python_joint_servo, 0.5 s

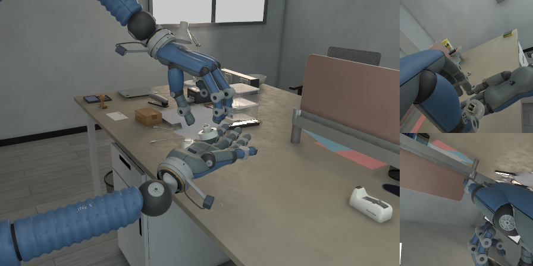R joints 55 -12 134 46 152 30 -103, 859 330 336, 35 47 81, 14 83 -54, 45, tips 92 165 119, 46 229 155, 8 245 162, -30 231 155. L joints 154 12 -9 108 -77 17 53, 769 365 304, 28 -5 -96, -93 24 -28, 67, tips 26 -28 198, 42 -121 200, 11 -121 199, -18 -64 107. Torso joints 179. Camera 968 -557 625, -21 91 -37, 97 23 2
right.servo_j([0.962, -0.208, 2.332, 0.810, 2.661, 0.519, -1.789])
right.gripper.move(0.045)
right.move_thumb(0.092, 0.165, 0.119)
right.move_index(0.046, 0.229, 0.155)
right.move_middle(0.008, 0.245, 0.162)
right.move_ring(-0.030, 0.231, 0.155)
left.servo_j([2.696, 0.210, -0.162, 1.876, -1.348, 0.299, 0.923])
left.gripper.move(0.067)
left.move_thumb(0.026, -0.028, 0.198)
left.move_index(0.042, -0.121, 0.200)
left.move_middle(0.011, -0.121, 0.199)
left.move_ring(-0.018, -0.064, 0.107)
torso.move(0.179)

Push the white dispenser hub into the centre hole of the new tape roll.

right.move_ring(-0.031, 0.231, 0.155)
left.servo_j([2.680, 0.201, -0.169, 1.876, -1.305, 0.314, 0.887])
left.move_index(0.042, -0.122, 0.200)
left.move_ring(-0.018, -0.064, 0.106)
